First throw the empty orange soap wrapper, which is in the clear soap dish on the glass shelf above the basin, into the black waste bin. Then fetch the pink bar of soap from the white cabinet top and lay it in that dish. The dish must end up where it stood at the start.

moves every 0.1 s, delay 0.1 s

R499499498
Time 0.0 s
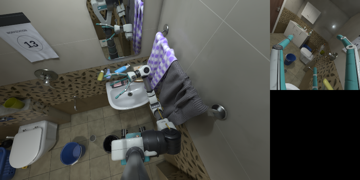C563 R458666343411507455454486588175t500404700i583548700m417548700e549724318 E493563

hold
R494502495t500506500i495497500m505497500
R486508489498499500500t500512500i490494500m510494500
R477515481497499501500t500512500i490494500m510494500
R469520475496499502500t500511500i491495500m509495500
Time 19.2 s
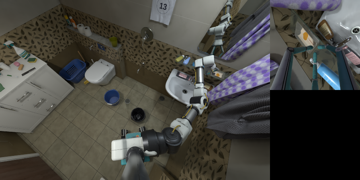C563 R698713410562576520425549545020t500485700i515509699m485509699e618679312 E493563

R499501497t500499500i496497500m503497500
R499501498i496497500m503497500
Ri496498500m504498500
Ri496498500m504498500
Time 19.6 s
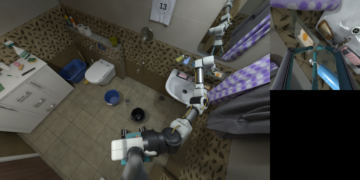C563 R699714409562576520425549545012t500486700i510505699m490506699e618679312 E493563

Ri496498500m504498500
Ri496497500m504498500
Ri496497500
Ri496497500m504498501
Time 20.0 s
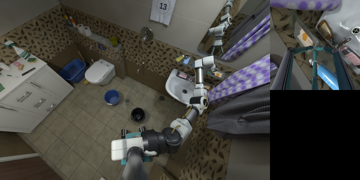C563 R699714409562576520425549545006t500486700i505503700m494503700e618679312 E493563

Rt500507498i493496497m506496498
Rt500517494i481489490m519489491
R499498497t500527489i469482481m530483482
R500498496t500529486i465479477m535481478
R501498496t500528488i465478478m536481478
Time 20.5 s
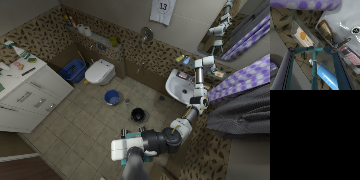C563 R699714409562576520425549545000t500490698i502503699m496501699e618679312 E493563

R501499496t500527488
Rm536481478
hold
hold
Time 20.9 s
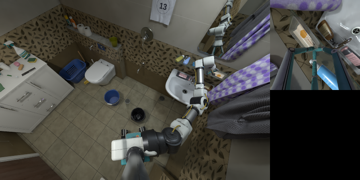C563 R699714409562576520425549545000t500491697i502503699m495501699e619679311 E493563

hold
R494490498
R488482498
R479476496501500501500
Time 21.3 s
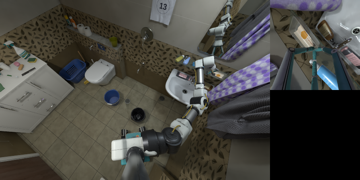C563 R699714409562576520425549545000t500491697i502503699m495501699e619679311 E493563

R471477493502500502500
R464481490506500505500
R459485487510501508500
R451491484512501511500
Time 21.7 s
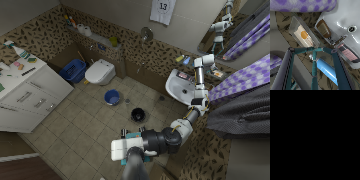C563 R689707407560577523424545547000t500491697i502503699m495501699e623681305 E493563

R443496481513502512500
R437503480512502512500
R435509480511503512500
R434514482510503511500
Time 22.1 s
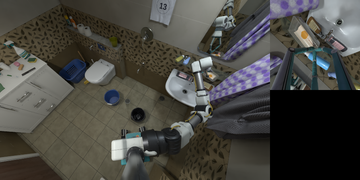C563 R669707403550579534420527554000t500491697i501503699m495501699e628688294 E493563

R434518483509503511500e495531482
R434521484507503510500
R435523485506504510500
R436524487505504509500
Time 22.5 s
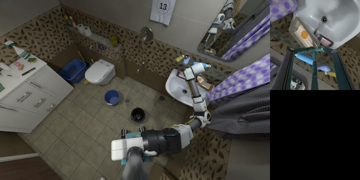C563 R650712399543581541420513558000t500491697i501503699m495501699e626696289 E493563

R437525488504504508500
R437527489504504508500
R437528490503504508500
R438530491503505508500
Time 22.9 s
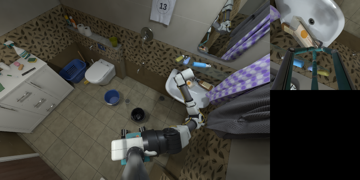C563 R628721396537582544422502562000t500491697i501503699m495501699e621707287 E493563

R438530492502505507500
R439532493502505507500
R439533493501505506500
R440534494500505506500
